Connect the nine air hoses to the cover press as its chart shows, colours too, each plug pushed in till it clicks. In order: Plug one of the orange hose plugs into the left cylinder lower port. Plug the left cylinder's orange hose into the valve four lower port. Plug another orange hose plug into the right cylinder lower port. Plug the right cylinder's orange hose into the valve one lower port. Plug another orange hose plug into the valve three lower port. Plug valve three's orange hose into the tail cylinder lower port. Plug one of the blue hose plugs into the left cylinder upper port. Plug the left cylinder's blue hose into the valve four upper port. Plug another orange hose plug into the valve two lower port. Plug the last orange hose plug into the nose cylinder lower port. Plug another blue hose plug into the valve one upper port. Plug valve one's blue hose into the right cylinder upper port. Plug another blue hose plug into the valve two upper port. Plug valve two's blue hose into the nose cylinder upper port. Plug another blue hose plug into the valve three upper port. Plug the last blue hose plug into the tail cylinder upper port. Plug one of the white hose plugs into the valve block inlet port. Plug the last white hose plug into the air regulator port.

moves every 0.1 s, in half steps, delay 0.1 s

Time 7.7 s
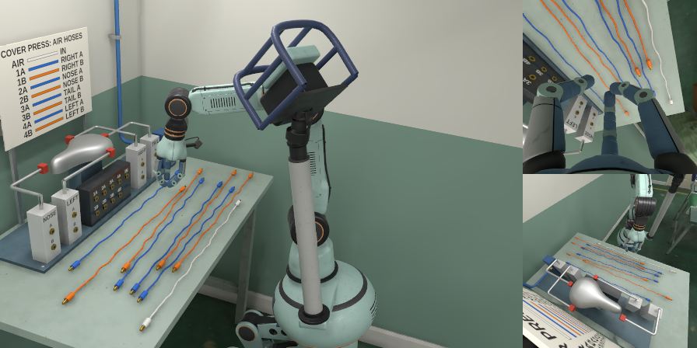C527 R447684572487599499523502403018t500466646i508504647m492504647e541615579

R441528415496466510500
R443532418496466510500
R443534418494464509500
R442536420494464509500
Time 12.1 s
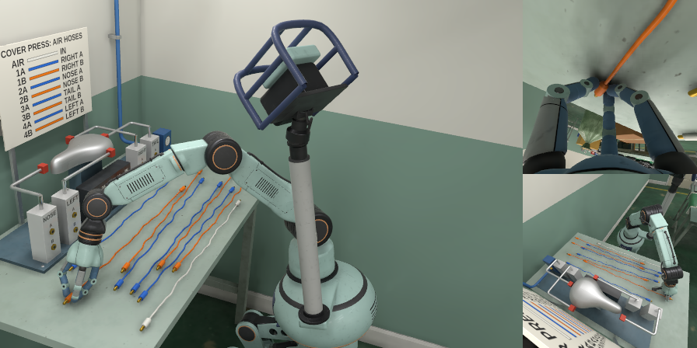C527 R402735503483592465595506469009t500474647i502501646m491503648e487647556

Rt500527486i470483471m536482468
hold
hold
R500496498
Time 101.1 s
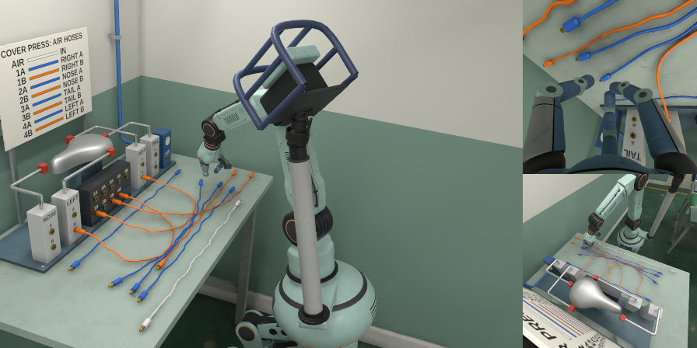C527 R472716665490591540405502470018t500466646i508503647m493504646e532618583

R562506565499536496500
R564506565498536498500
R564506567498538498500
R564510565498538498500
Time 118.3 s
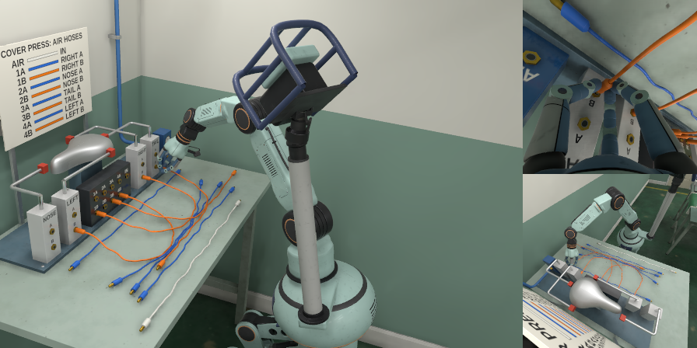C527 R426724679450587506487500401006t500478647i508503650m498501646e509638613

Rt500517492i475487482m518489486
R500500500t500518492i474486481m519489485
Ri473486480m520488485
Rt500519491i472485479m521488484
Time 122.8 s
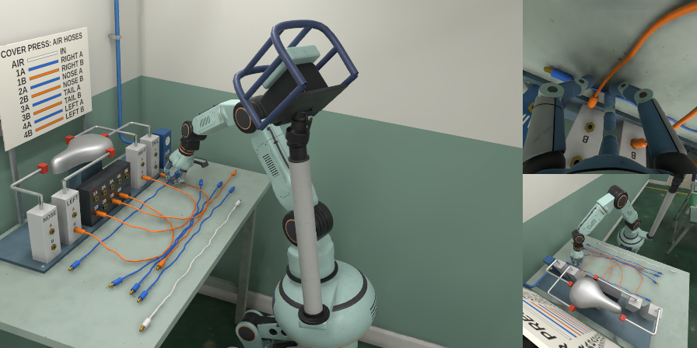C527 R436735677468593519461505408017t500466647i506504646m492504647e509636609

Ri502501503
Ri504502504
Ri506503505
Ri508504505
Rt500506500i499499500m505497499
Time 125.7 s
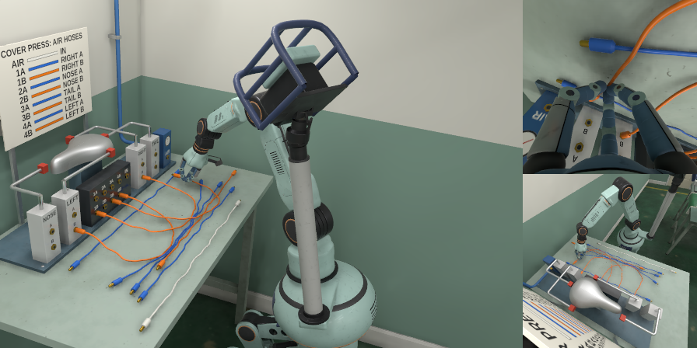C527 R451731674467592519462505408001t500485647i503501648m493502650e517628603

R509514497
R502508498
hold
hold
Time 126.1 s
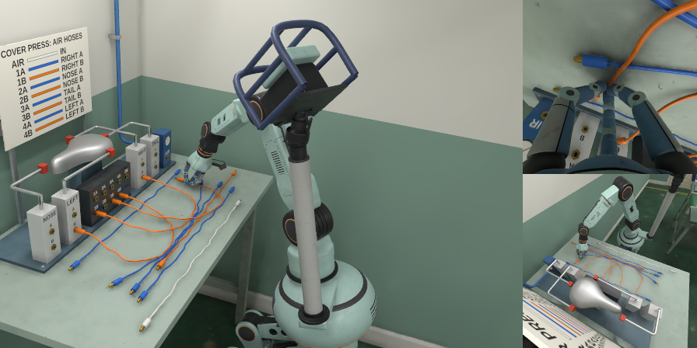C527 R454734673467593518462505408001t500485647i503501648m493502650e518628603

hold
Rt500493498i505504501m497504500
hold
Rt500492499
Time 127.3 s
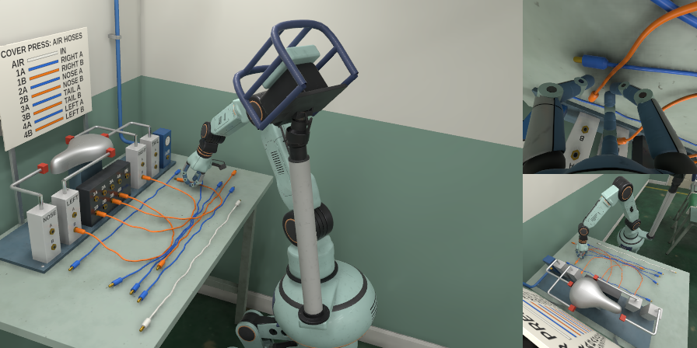C527 R454734673467593518462505408018t500466647i507504647m493504647e518628603

R464478512502494500500
R444500519500494500500
R454522519
R474536510500498500500
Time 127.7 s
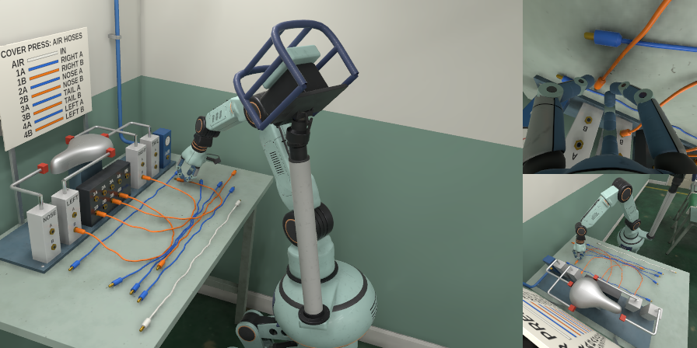C527 R446730675467593518465505407018t500466647i507504647m493504647e515630605

R491530505
R498518502
hold
R500506500i502501501m501500500
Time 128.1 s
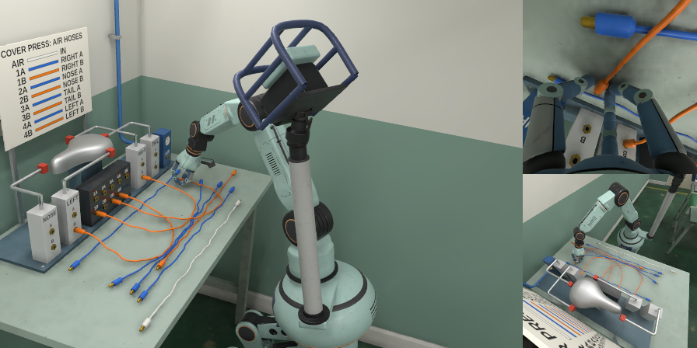C527 R443735677467593518466506406017t500466647i506504646m492504647e512633608

Ri504502502
Ri505502503
Ri507503504
hold
Ri508504504
Ri509504504
Rt500505500i498499501m505498499
R500508500
Rt500505500
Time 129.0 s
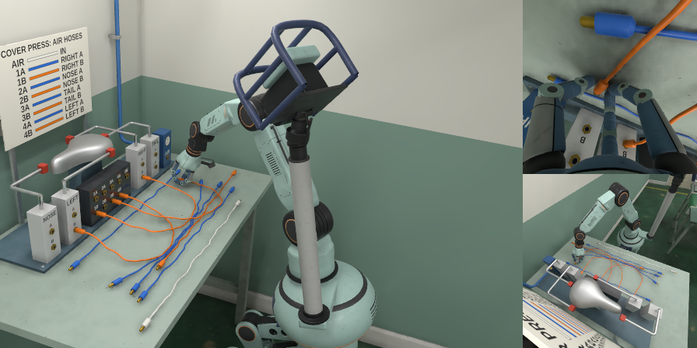C527 R443735677467593518466506406015t500468647i505503646m492504648e512633608

Rt500505500
Rt500505500
Rt500503500
Rt500510496i489494493m517492490
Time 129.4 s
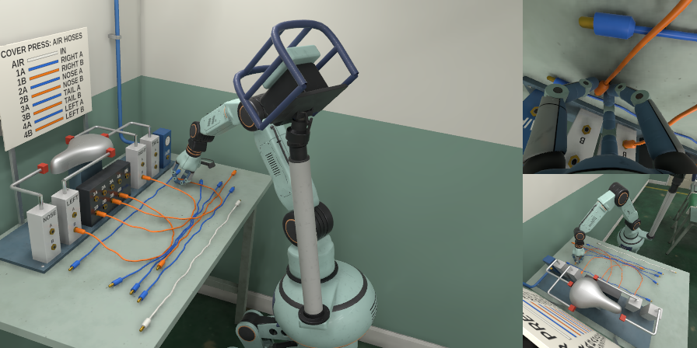C527 R443736677467593518466506406011t500473647i503501646m491503648e512633608

Rt500519491i478487482m528485479
Rt500527486i470483471m536481467
R502506500
hold
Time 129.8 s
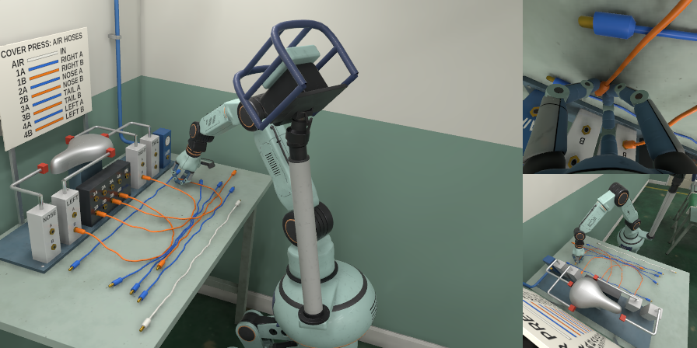C527 R442736677466593518466506406006t500476646i502500645m493501647e512633608

hold
R502492500
R502476500
R500456500500500502500t500522489i473485476m533484472
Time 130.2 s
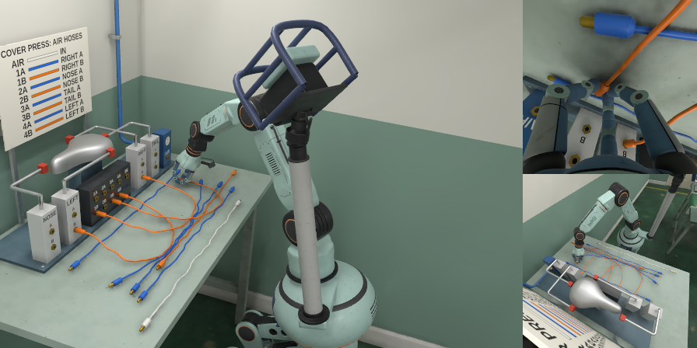C527 R443735677467593518466505406006t500476645i502501645m493501647e512633608

R498440500499498504500t500517493i478488483m527488480
R494426499497496504500
R486420498497496504500t500517492
R470436497497498504500
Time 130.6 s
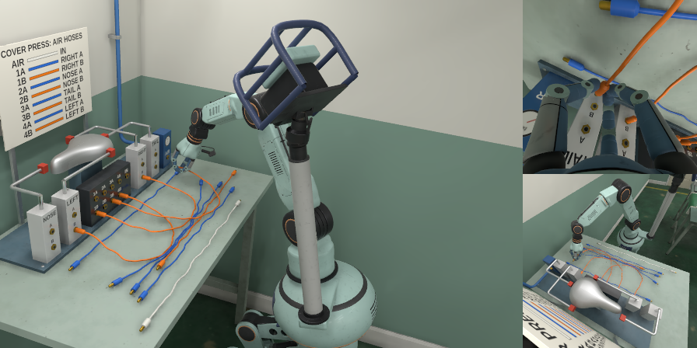C527 R442720677464592516467504406007t500476646i503501645m493501647e515630605

R454466497497498504500
R453516500497496504500
R463552504497496504500
R475556506499498504500t500520491i475486479m530486476
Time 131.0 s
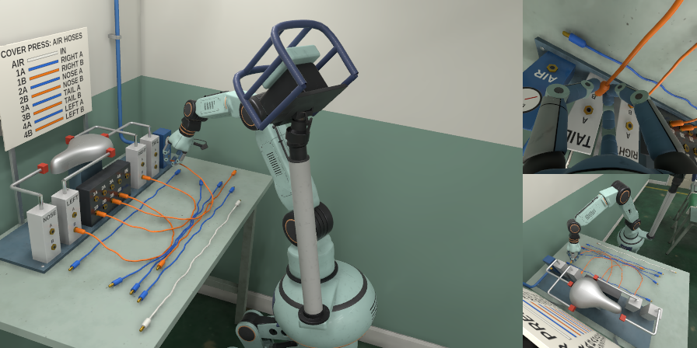C527 R433717676462591513469501405007t500476646i503501645m493501647e513632606

R483544503t500517492i478488482m527487479
R490528500500500502500
R494516501
hold
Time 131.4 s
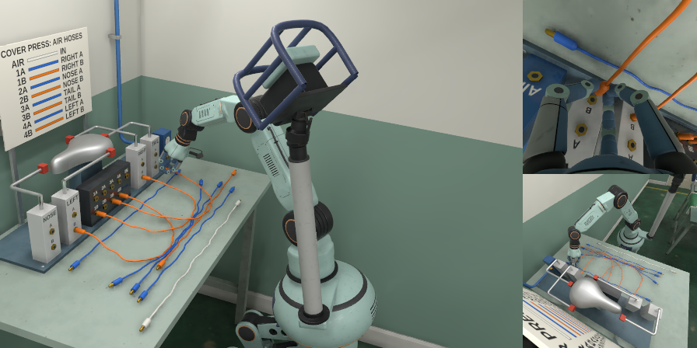C527 R429726677460591513470500405007t500476646i503501645m493501647e509636609

hold
hold
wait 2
R496492501500498500500
R491486505500496500500
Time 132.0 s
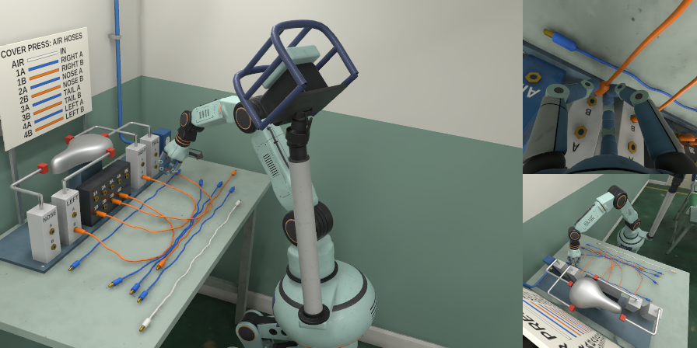C527 R429726677460591513470500405007t500476646i503501645m493501647e509636610

R489490504
R489496504
R489500504
R489502504
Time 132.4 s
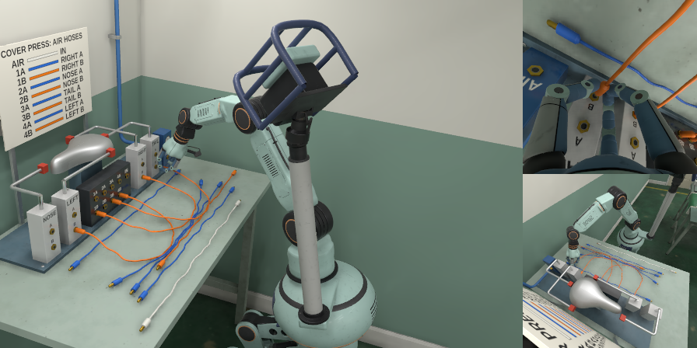C527 R427724678460591512471500404007t500476646i503501645m493501647e508637610

R489500502
R489500502
R489502504
R487502506
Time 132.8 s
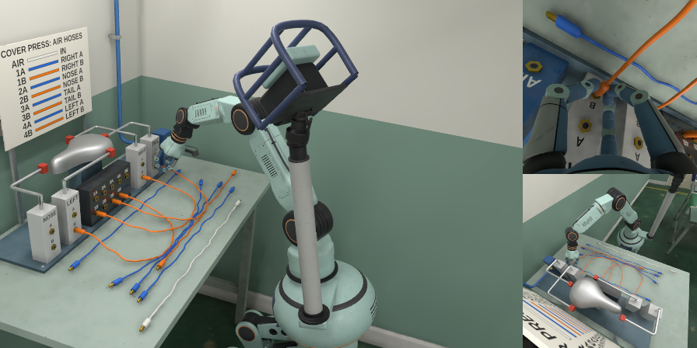C527 R425724678460591512471500404007t500476646i503501645m493501647e507639611

R485500506t500520491i475486479m530486476
R483502505t500523489i472485475m532484472
Rt500525487i469484471m534483468
Rm534483469
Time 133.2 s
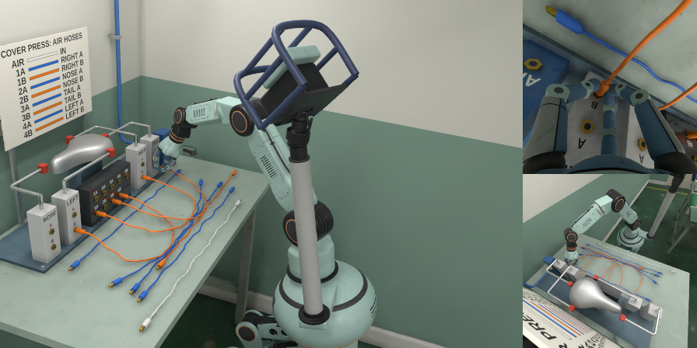C527 R423725679460591512471500404006t500476645i504500645m494501647e506640613

R494500501
R496500499
hold
hold
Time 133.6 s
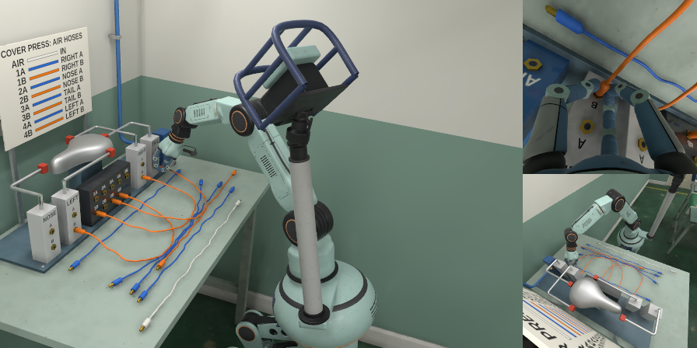C527 R423725679460591512471500404006t500476645i503500645m494501647e506640612

Rt500488500i503503501m499503499
Rt500485499
hold
R500502502t500491500m501501500
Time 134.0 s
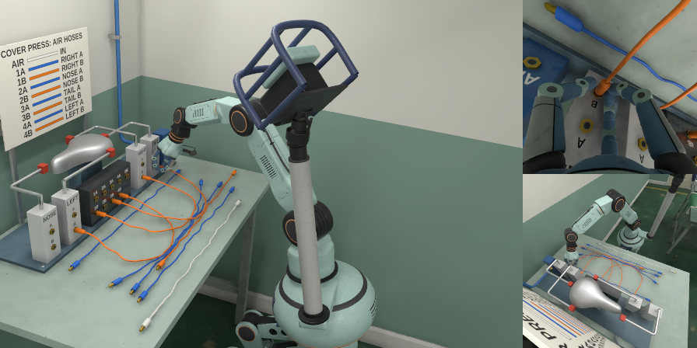C527 R422725679460591512471500404017t500466645i506502646m492503647e506640612

Rt500501501i500501500
Rt500504502i500501500m501500500
hold
Rt500503501
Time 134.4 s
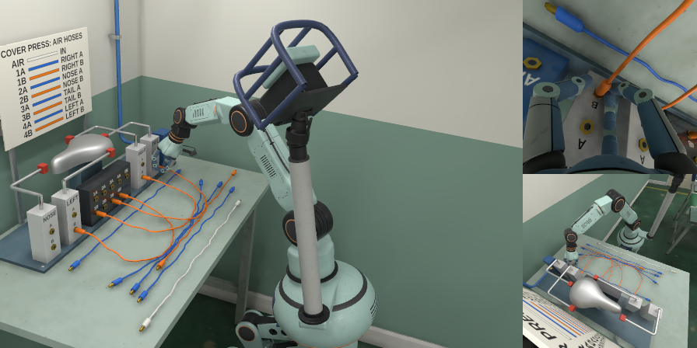C527 R423725679460591512471500404019t500464646i507504647m493504647e506640612

hold
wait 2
R507500497500496502500t500505500i496498500m504498500
R515498494501492504500
R523498496501488506500t500505500
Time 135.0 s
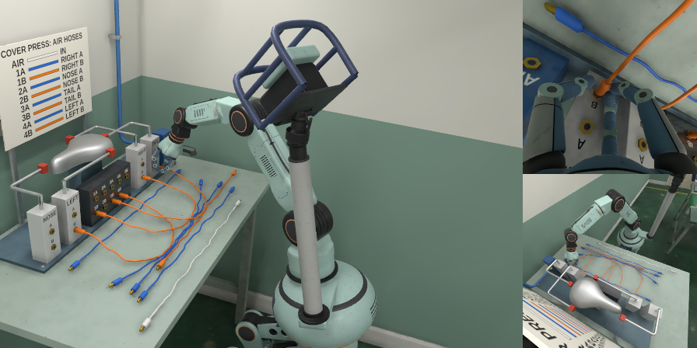C527 R423725679459590512473500404017t500467647i507504647m493504647e506640612

R525500498503484509500t500505500
R520500499503484509500t500505500
R514500500501484508500t500505500
R506500501t500505500
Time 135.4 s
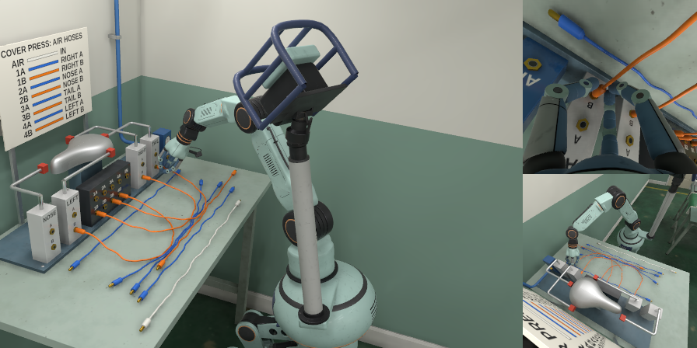C527 R428725678453588508483500401011t500474646i507502648m493503648e510637612

R502500500500496502500t500505500
Rt500505500
Rt500505500
R498500502t500501500i495499498m505498498
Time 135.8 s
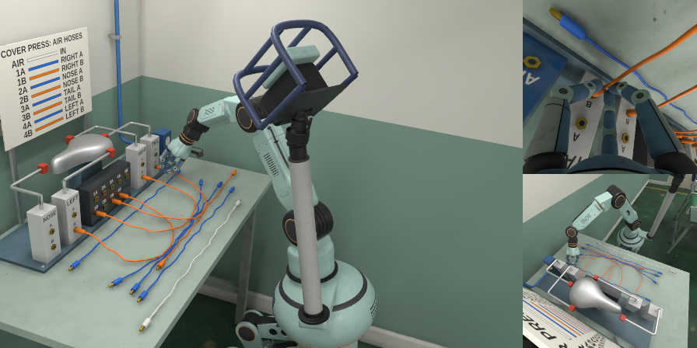C527 R428724678450586506488500401007t500480647i507502648m494503648e511636612

R493500503t500505498i489495494m512494494
R488500502t500505498i488495494
R481500503t500505498i488495494
R475502506
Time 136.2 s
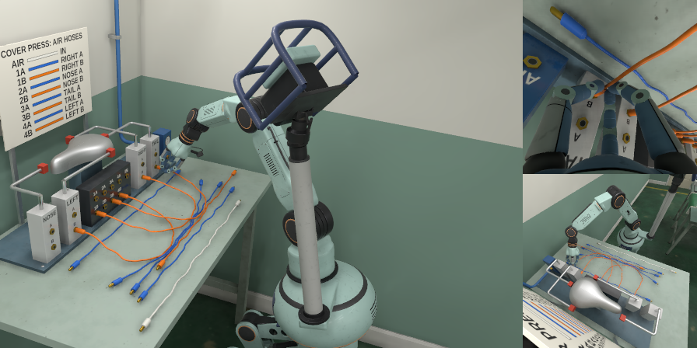C527 R428724678450587506488500401004t500482646i507502648m496503648e510637612

R468504507
R469502505
R471506503
Rt500506498i483493491m508492494
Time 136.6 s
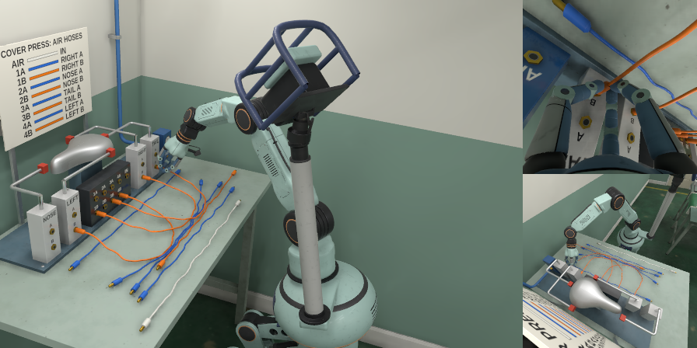C527 R425724679451587506487500401007t500481646i510504650m499504647e508639614

Rt500507497i481491490m508492494
Rt500508497i480490489m509491493
Rt500509496i479490488m510491492
Rt500510496i478489487m511490491
Rt500511496i477489486
R486506502t500512495i476488485m512489490
R482506501i475487484m513489489
R479508503t500513494i474487483m514488488
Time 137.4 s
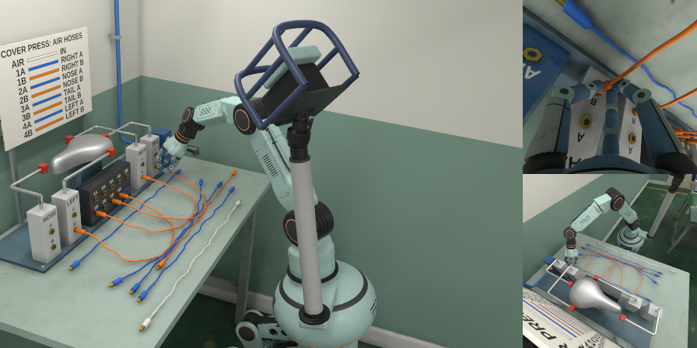C527 R424724679451587506487500401007t500481646i511505650m500504646e508639614

R475508504t500514494i473486482m515488488
R473508504t500515494i471485481m515487487
hold
R486510500t500509497i478487486m510490492
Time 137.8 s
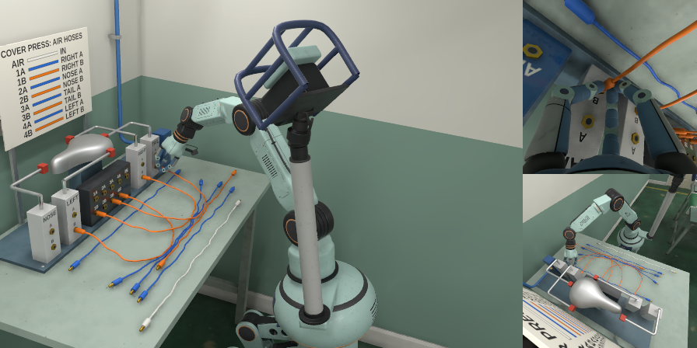C527 R422723680451587507487500401006t500483645i511506650m501503645e507640614

Rt500504499i484491491m505493496
Rm504494497
hold
R496508499t500504499
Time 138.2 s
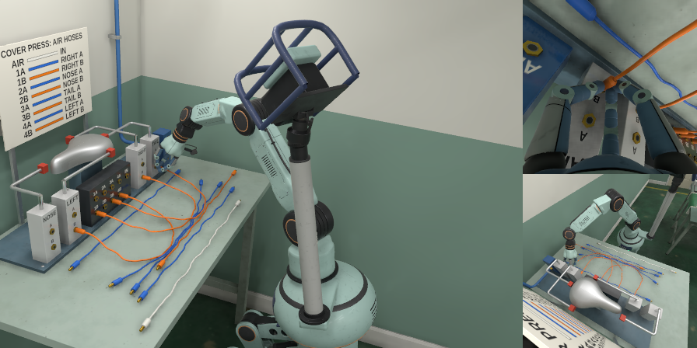C527 R422723680450587507487500401005t500483645i510506650m500503646e507640614

R502506500
R502506500
hold
hold
Rt500482500i498498497m494502501
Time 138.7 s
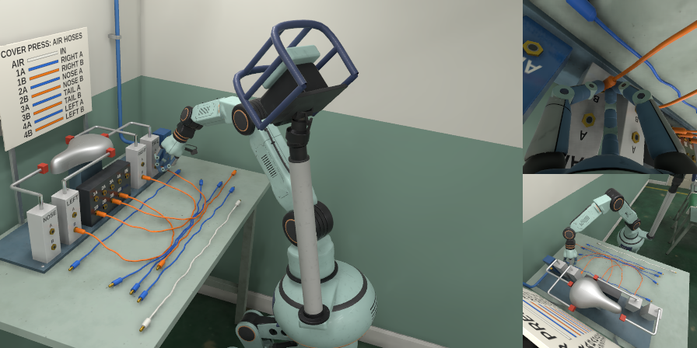C527 R422723680450586506488500401005t500482645i509506650m499502646e507640614

Rt500477498m494502500
Rt500478497
Rt500489499m498502500
Rt500502502i498497497
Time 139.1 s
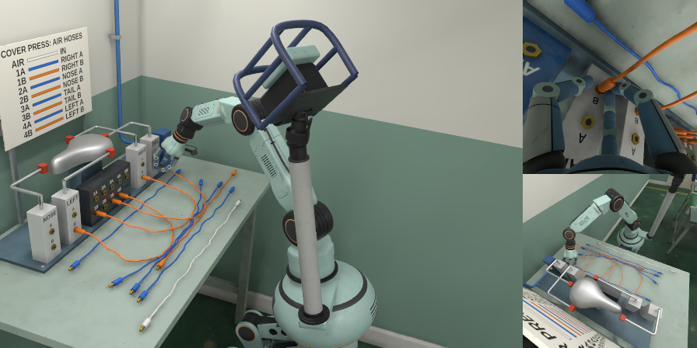C527 R422724680450587506488500401020t500462644i508506648m494503646e507640614

Rt500507503i498495496
Rt500508502i498494496
Ri498493496
Ri498493498
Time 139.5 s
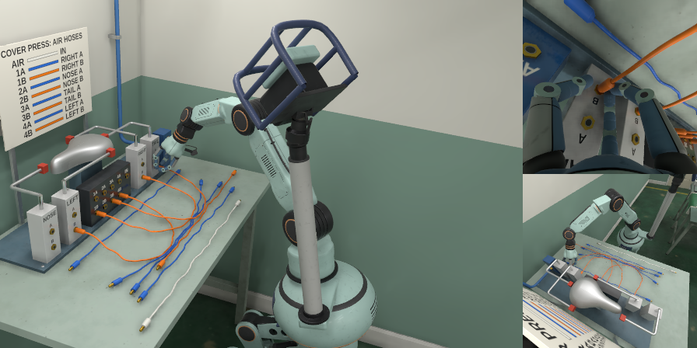C527 R422724680450587506488500401018t500465646i507505646m493504647e507640614

Rt500501500i497493499
Ri497493500
Ri497494501
R502500502t500504501i496499500m504498500
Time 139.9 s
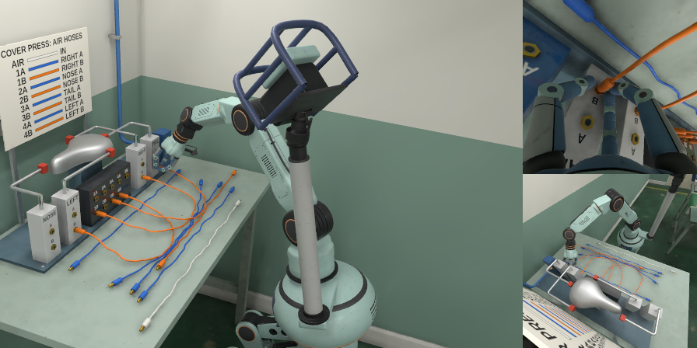C527 R422724680450587506488500401016t500468646i507503647m493504647e507640614

R512502498
R523504494t500504500
R528504492t500506500
R525502494t500506500
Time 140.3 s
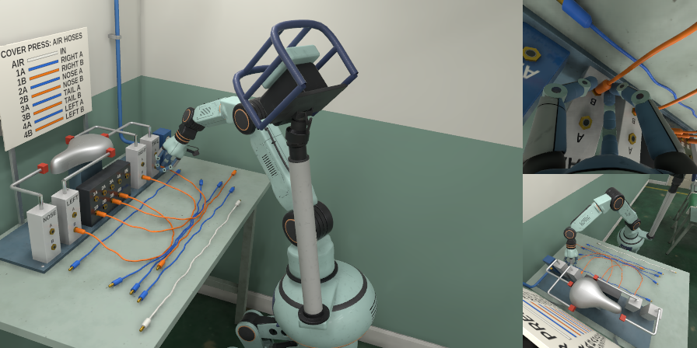C527 R425724679450586506488500401013t500471647i506504648m493503648e509638613

R515500496t500505500
R506500499t500506500
R502500500t500506500
Rt500505500
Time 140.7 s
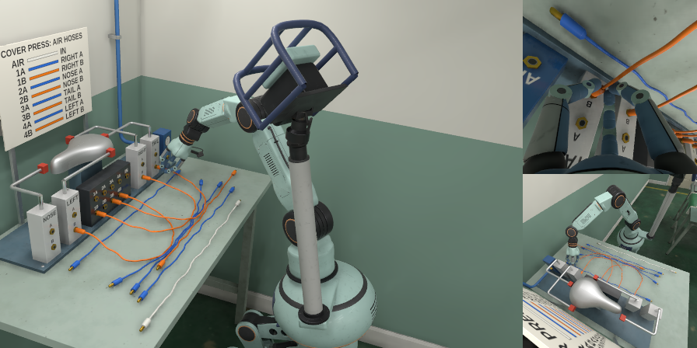C527 R428724678450586506488500401008t500478647i506503648m493503648e510636612

Rt500506500
Rt500507497i489495494m511495494
R500500502i489494494
Rt500506497i488494494
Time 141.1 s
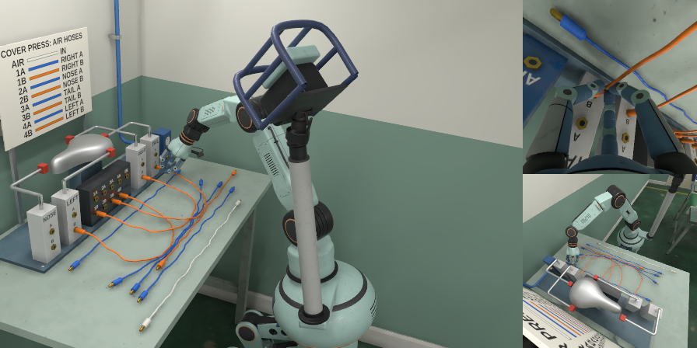C527 R429724678450587506488500401004t500483647i506503648m494503648e511636612

R498500502t500507497i487494493m512494494
R494500501t500508497m513494493
R488502502t500509496i485493491m514493492
R481504503t500510496i484493491m514492491
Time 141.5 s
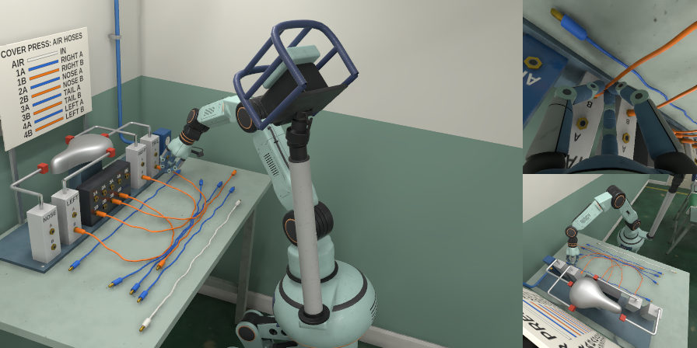C527 R428724678450587506488500401003t500483647i506502648m495502648e510637612

R481504503t500506497i487495493m510494494
R483502503t500504498i488495493
Rt500504498
Ri487495493
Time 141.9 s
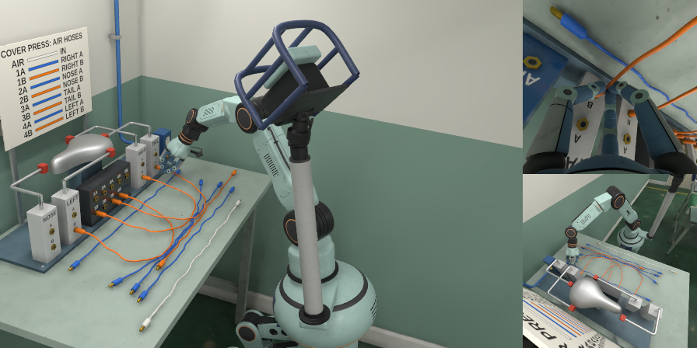C527 R428725679451587506487500401003t500485646i507502649m497503647e510637613

Rm508494495
R481502503
R477504504
R477504504
R477502502
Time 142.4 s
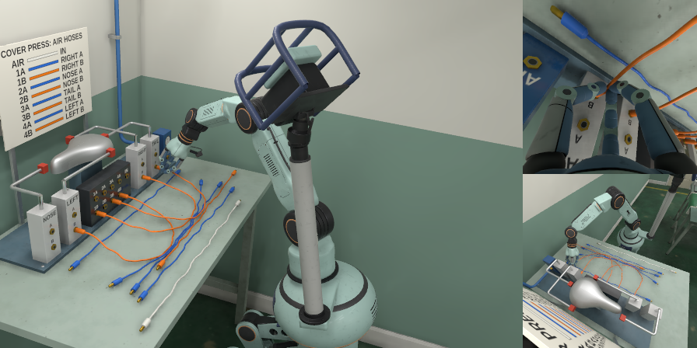C527 R427725679451587506487499401003t500486645i509502649m498504647e509638613

hold
Ri485494492
Rt500505499i484493492m508492494
Ri483493491m510491493
Rt500506498i481492490m511490492
Rt500507497i480492488m512490491
R477500502t500508497i479491488m513489491
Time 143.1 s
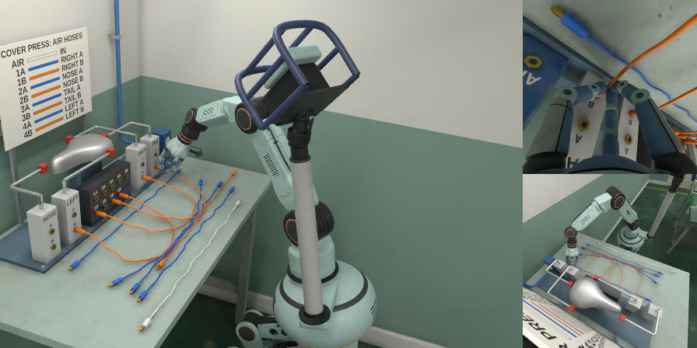C527 R427725679451587506487500401003t500486645i509502649m498505647e509638613

R475498502i478491487m514489490
R473500502t500509496i477490486m515488489
Rt500510496i476489485m515487488
Rt500511495i475489484m516487487
